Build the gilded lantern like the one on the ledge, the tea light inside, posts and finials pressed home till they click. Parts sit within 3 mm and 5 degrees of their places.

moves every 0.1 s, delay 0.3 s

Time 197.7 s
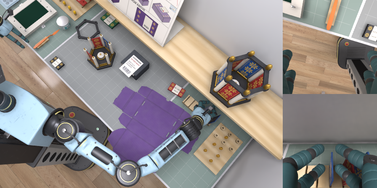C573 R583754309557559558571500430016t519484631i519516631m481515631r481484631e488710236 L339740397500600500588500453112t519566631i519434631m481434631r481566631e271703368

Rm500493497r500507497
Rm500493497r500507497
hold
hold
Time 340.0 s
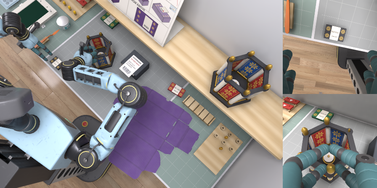C573 R440741378523564573595500470000t519492631i519506631m481515631r481488631e494689304 L372741380500600500584500446112t519566631i519434631m481434631r481566631e301703357

R500507498
R500507498
R500506498
R500505499e498499501
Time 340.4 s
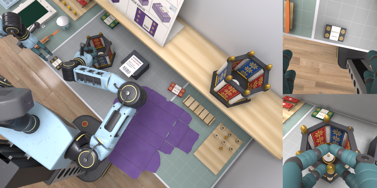C573 R440744378523564573595500470000t519492631i519506631m481515631r481488631e494690305 L372741380500600500584500446112t519566631i519434631m481434631r481566631e301703357

Rm500494498
hold
hold
hold
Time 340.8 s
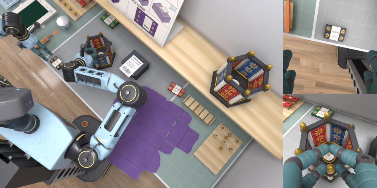C573 R440746378523564573595500470000t519492631i519506631m481515631r481488631e493690305 L371741380500600500584500446112t519566631i519434631m481434631r481566631e301703357

Rt500500499i500498499m500495498r500505498
R501498498t500495500i500505500m500498499r500500499
R501496498t500489500i500513500m500502499r500496499
R502494498t500488501i500515501m500504500r500494500
R501490498i500511501m500504500r500495500
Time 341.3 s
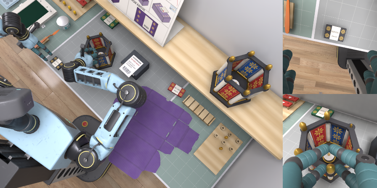C573 R440746378523564573595500470000t519492631i519506631m481515631r481487631e493690305 L371741380500600500584500446112t519566631i519434631m481434631r481566631e301703356

R501487498t500497500
R500488498m500501500
hold
Ri500500499
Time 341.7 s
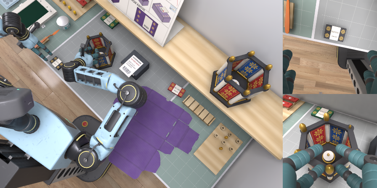C573 R440744378523564573595500470023t519480631i519519631m481518631r481482631e494689305 L372741380500600500584500446112t519566631i519434631m481434631r481566631e301703357

Ri500499500
Rt500501500
Ri500499500
Rt500504500i500495500m500495500r500505500
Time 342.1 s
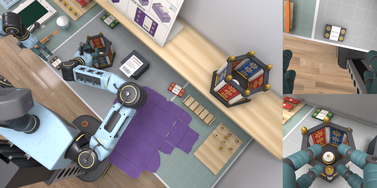C573 R440741378523564573595500470022t519481631i519519631m481519631r481481631e494688304 L372741380500600500584500446112t519566631i519434631m481434631r481566631e301703357

R500500499t500504500i500495500
Rt500504500i500495500m500495500r500505500
Rt500504500i500495500m500495500r500505500
Rt500504500i500495500m500495500r500505500
Rt500504500i500495500m500495500r500505500
Rt500505500i500495500m500495500r500505500
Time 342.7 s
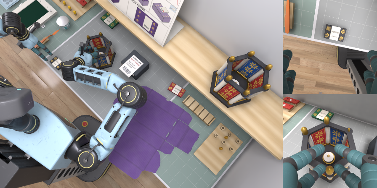C573 R440741378523564573595500470013t519485631i519514631m481514631r481486631e494688304 L372741380500600500584500446112t519566631i519434631m481434631r481566631e301703357

Rt500505500i500495500m500495500r500505500
Rt500505500i500495500m500495500r500505500
Rt500505500i500496500r500504500
Rt500504498i500492497m500493497r500508497
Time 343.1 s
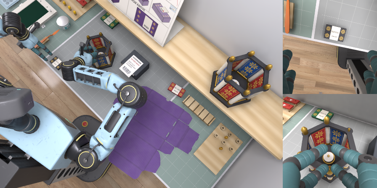C573 R440741378523564573595500470001t519491631i519508631m481508631r481492631e494688304 L372741380500600500584500446112t519566631i519434631m481434631r481566631e301703357

R501500499t500502498i500495497m500495497r500505497
Rt500504498i500493497m500494497r500506497
R501502499t500504499m500496498r500504498
R501504499m500497499r500504498
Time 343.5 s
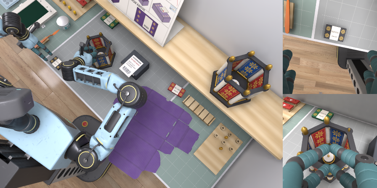C573 R440741378523564573595500470000t519493631i519506631m481504630r481495631e494688304 L371741380500600500584500446112t519566631i519434631m481434631r481566631e301703357

R500507499m500498499r500503499
R500510499m500499499r500502499
R501514499m500499499
R501515499t500503499m500499499r500501499
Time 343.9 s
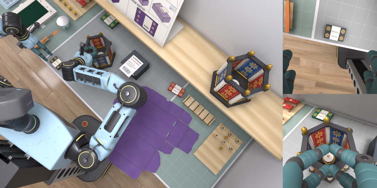C573 R440742378523564574595500470000t519494631i519506631m481504630r481495630e494688304 L371740380500600500584500446112t519566631i519434631m481434631r481566631e301703357

R501515500i500494497m500500499r500500499
Rr500500499
hold
Rt500503498m500500501r500499500
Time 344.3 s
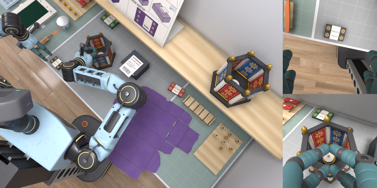C573 R440742378523563574595500470000t519493631i519506631m481505629r481495630e494689305 L371740380500600500584500446112t519566631i519434631m481434631r481566631e301703357

Ri500495497m500500501
R501511499t500502499i500495498
R501506498t500500499i500499498m500503501r500497501
R501502498t500495500i500505500m500509502r500492502
R501503498499500500500t500492500i500509500m500513502r500488502
R501504499m500510502r500491502
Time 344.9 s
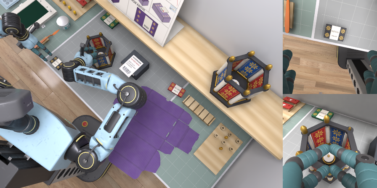C573 R440743378523564574595500470000t519493631i519506631m481507629r481492629e494689305 L371741380500600500584500446112t519566631i519434631m481434631r481566631e301703357

R500503498m500505501
R500503497i500502500m500500501r500500501
R500504498
Rt500501500m500498500r500502500
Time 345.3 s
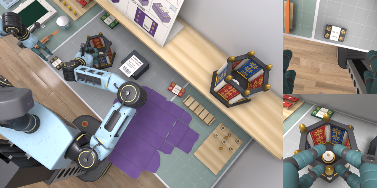C573 R440744378523564573595500470011t519486631i519513631m481517631r481482631e494689305 L372741380500600500584500446112t519566631i519434631m481434631r481566631e301703356

R500501499m500498500r500502500
R500498499m500498500r500502500
R500495498r500502500
R500492498i500499500r500502500
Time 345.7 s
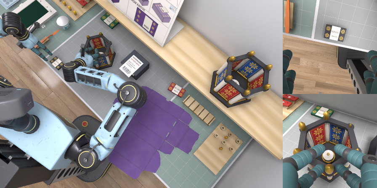C573 R440746378523564573595500470013t519485631i519514631m481517631r481483631e494690305 L371740380500600500584500446112t519566631i519434631m481434631r481566631e301703356

R501489498m500499500
R501487499
R500490499m500499500r500501500
R500494499m500499500r500501500
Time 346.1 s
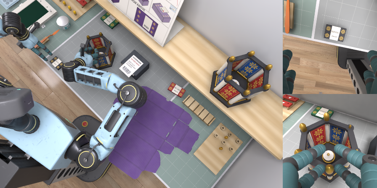C573 R440744378523564573595500470012t519486631i519514631m481515631r481485631e494689305 L371740380500600500584500446112t519566631i519434631m481434631r481566631e301703356

hold
hold
hold
R505490496t500493500i500507500m500507500r500493500
